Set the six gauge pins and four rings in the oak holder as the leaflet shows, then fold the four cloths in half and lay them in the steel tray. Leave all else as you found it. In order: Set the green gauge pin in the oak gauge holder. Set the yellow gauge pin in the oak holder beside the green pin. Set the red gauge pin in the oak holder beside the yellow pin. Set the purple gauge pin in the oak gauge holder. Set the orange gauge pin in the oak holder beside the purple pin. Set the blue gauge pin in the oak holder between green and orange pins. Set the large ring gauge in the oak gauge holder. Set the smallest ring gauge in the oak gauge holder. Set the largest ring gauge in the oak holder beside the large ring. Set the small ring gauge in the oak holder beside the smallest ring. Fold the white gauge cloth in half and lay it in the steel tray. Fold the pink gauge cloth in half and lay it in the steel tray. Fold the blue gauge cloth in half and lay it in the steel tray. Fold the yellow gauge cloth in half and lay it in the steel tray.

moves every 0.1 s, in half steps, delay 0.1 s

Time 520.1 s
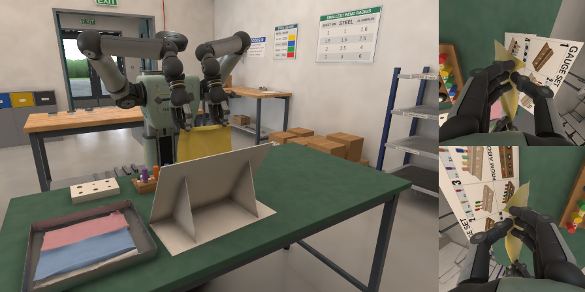C517 R464560494521593469448538576000t500493643i523504644m500511647r477504645e376485519 L499560518521593469552462424000t500506643i523496644m500489647r477496644e521478603

B500431496
B499432496
B499434496
B500436496
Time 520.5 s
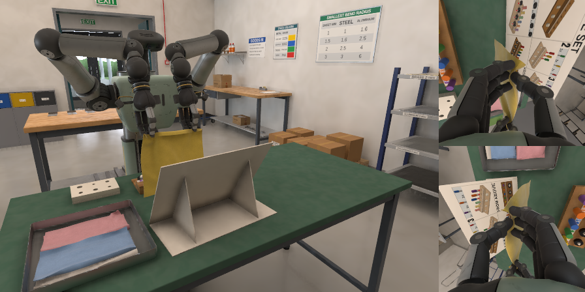C517 R435561477521593469449538577000t500493643i523504644m500511647r477504645e347485504 L470561500521593468551462423000t500506643i523496644m500489647r477496644e494478585

B500437496
B500442496
B500445496
B500449497
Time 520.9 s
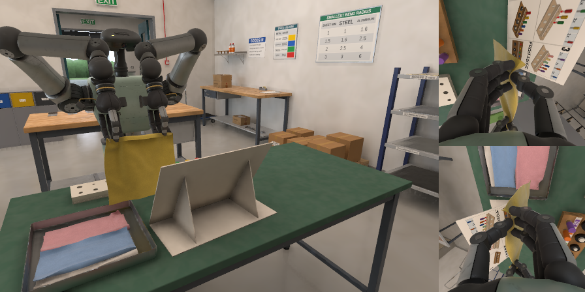C517 R410561462521593468450538578000t500493643i523504644m500511647r477504645e322485490 L445561485520593468550462422000t500506643i523496644m500489647r477496644e469478570

B500452497
B500455497
B499460498
B499463498
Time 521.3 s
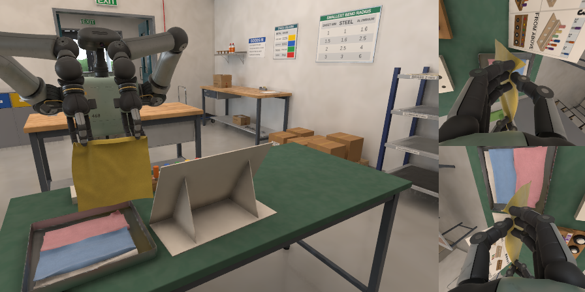C517 R390560451520593468451538578000t500493643i523504644m500511647r477504645e303485480 L426561474520593468550462422000t500506643i523496644m500489647r477496644e451478559

B500468498
B500473498
L503500503500500500500 B500479499
B500484499
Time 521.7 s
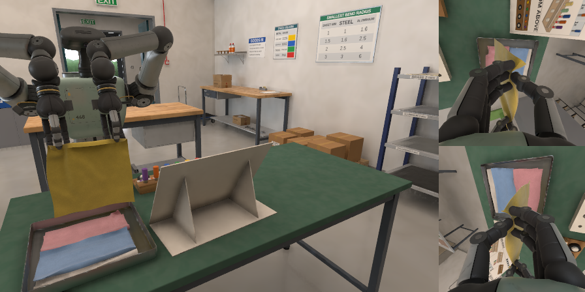C517 R376560444520593468451538579000t500493643i523504644m500511647r477504645e289485474 L412561467520593468549462422000t500506643i523496644m500489647r477496644e438478551

B500488499
B500492500
hold
hold
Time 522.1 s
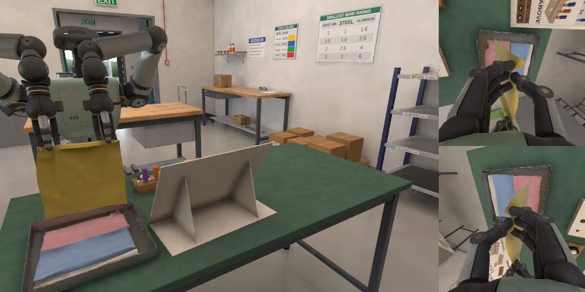C517 R371561441520593468451538579000t500493643i523504644m500511647r477504645e284485471 L407561464520593468549462421000t500506643i523496644m500489647r477496644e433478548

L503498503
hold
hold
hold
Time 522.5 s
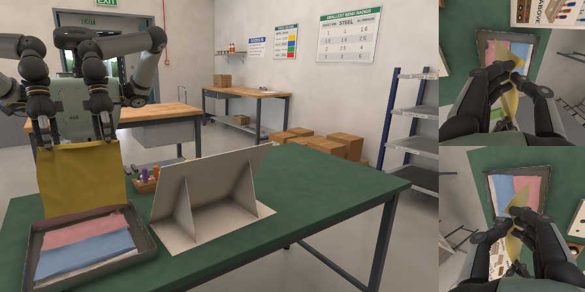C517 R371560441520593468451538579000t500493643i523504644m500511647r477504645e284485471 L407561464520593468549462421000t500506643i523496644m500489647r477496644e432478548

hold
hold
hold
hold
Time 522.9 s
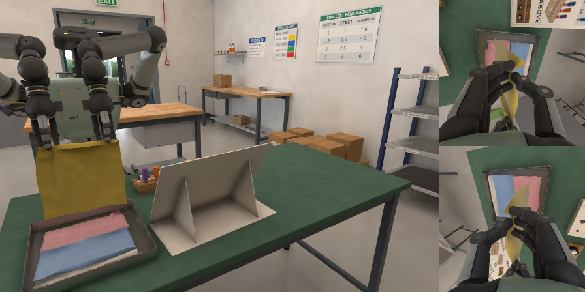C517 R371561441520593468451538579000t500493643i523504644m500511647r477504645e284485471 L407561464520593468549462421000t500506643i523496644m500489647r477496644e432478548

R497500503 L497500503
R495504504 L494502502
R490510503500502500500 L490506501500502500500
R486514502 L488510501
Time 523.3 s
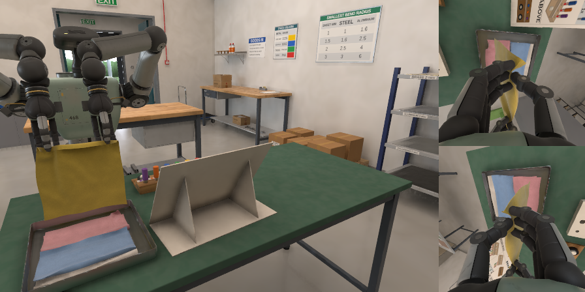C517 R370561442520592468451538579000t500493643i523504644m500511647r477504645e283485471 L406561464520593468549462421000t500506643i523496644m500489647r477496644e432478548

R486516502500502500500 L486512502500502500500
R487516504 L486514502
R488516503 L490514503500502500500
R492516502 L492512502
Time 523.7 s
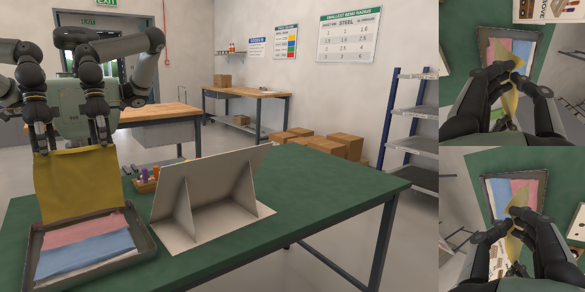C517 R367565441520593468452538579000t500493643i523504644m500511647r477504645e281487469 L403564464519593468548462421000t500506643i523496644m500489647r477496644e431479546

R497516503500502500500 L497512503
R499514502 L499514502
R501512504 L501514504
R501514504 L501514504
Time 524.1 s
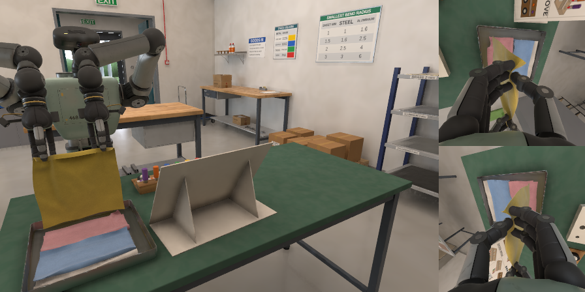C517 R366569441519593467453538580000t500493643i523504644m500511647r477504645e280489468 L403568463519593468547462420000t500506643i523496644m500489647r477496644e431481544

R501514502 L501514504
R501514502 L501514502
R502514501 L502514499
R502514499 L502516499
